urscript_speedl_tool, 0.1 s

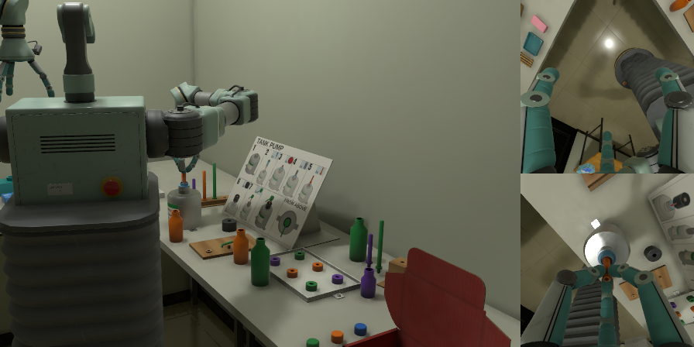R -247 492 1873, -2 100 -1, 83 1 -56, 6, tips 0 -12 146, 9 5 146, -10 6 146. L -658 214 1606, 0 100 0, 98 0 19, 142, tips 0 82 147, 71 -41 147, -71 -41 147. Base. Camera 687, 0 26 97, 100 -1 0

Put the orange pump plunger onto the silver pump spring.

speedl(in_tool([0.005, 0.002, 0.030, 0.00, 0.00, 0.00]), a=5) # right
rq_move(255) # right
set_thumb([0.000, 0.000, 0.000]) # right
set_index([0.000, 0.000, 0.000]) # right
set_middle([0.000, 0.000, 0.000]) # right
speedl(in_tool([0.000, 0.000, 0.000, 0.00, 0.00, 0.00]), a=5) # left
rq_move(0) # left
set_thumb([0.000, 0.000, 0.000]) # left
set_index([0.000, 0.000, 0.000]) # left
set_middle([0.000, 0.000, 0.000]) # left
set_base([0.000, 0.000, 0.00])
